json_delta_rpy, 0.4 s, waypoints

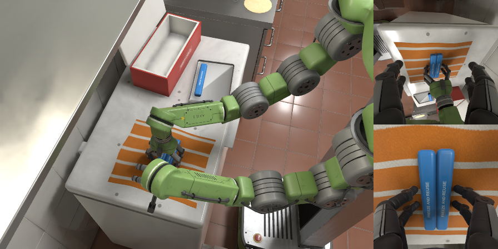R 588 41 18, 0 0 -100, -98 17 0, 70, tips 18 -43 146, 18 43 147, -18 43 146, -18 -43 147. L 575 195 167, 15 -37 -92, 97 -13 22, 126, tips 18 74 147, 18 -74 147, -18 -74 147, -18 74 147. Base. Camera 434 590 1108, 7 -54 -84, -99 -12 -1

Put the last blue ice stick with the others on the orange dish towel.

{"right": {"position": {"x": -0.5, "y": -1.0, "z": 20.0}, "grip": 0.55, "thumb": {"thumb_x": 0.0, "thumb_y": 0.5, "thumb_z": 0.0}, "index": {"index_x": 0.0, "index_y": -1.6, "index_z": 0.0}, "middle": {"middle_x": 0.0, "middle_y": -1.4, "middle_z": 0.0}, "ring": {"ring_x": 0.0, "ring_y": 1.6, "ring_z": 0.0}}, "left": {"position": {"x": 0.1, "y": 0.1, "z": -0.1}, "rotation": {"roll": 0.1, "pitch": 0.0, "yaw": 0.0}}, "base": {"forward": -0.1, "left": 0.0, "turn_left": 0.0}}
